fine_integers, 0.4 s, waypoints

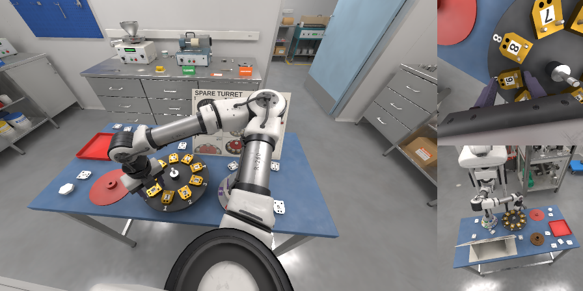R 469 282 59, 0 0 -100, 80 -60 0, 58. Base. Head 8 46. Camera 250 12 554, 69 10 -72, 14 -99 0
46923,28161,5939,-28054,-14115,-60,5785,0,0,0,1431,8024

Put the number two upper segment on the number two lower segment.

48538,25694,12442,-28158,-13834,73,5785,-20,15,0,1431,8024
